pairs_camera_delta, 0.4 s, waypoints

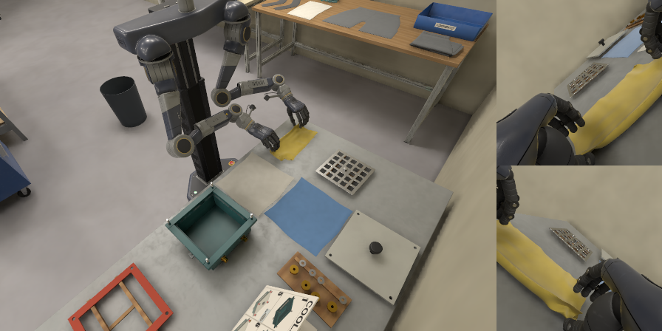R 114 -93 1228, 41 73 54, 77 5 -64, 39, tips 15 19 124, 21 73 126, 4 74 125, -13 74 122, -28 75 110. L 253 -210 1318, 29 84 46, -49 -28 83, 39, tips 15 -19 124, 21 -74 126, 4 -72 125, -13 -73 122, -28 -75 110. Base. Camera 916, -5 -65 -76

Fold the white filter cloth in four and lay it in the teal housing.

R: position x=-3 y=-11 z=-13 rotation rx=+0.6 ry=-1.1 rz=+1.0 grip=+3 thumb thumb_x=+0 thumb_y=-1 thumb_z=+0 index index_x=+0 index_y=+2 index_z=+0 middle middle_x=+0 middle_y=+1 middle_z=+0 ring ring_x=+0 ring_y=+2 ring_z=-1 little little_x=+0 little_y=+2 little_z=+0 | L: position x=-2 y=-12 z=-12 rotation rx=+1.2 ry=-0.5 rz=+1.0 grip=+4 thumb thumb_x=+0 thumb_y=+2 thumb_z=+0 index index_x=+0 index_y=-1 index_z=+0 middle middle_x=+0 middle_y=-3 middle_z=+0 ring ring_x=+1 ring_y=-3 ring_z=-1 little little_x=+0 little_y=-2 little_z=+0 | base forward=+0 left=+0 turn_left=+0.0
